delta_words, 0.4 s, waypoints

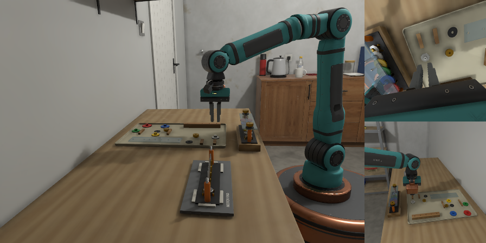R 121 273 976, 0 100 0, -98 0 22, 14. Camera 1160, -1 27 96, 100 5 0

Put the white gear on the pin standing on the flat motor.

R down 14 tipaway 0 open 5
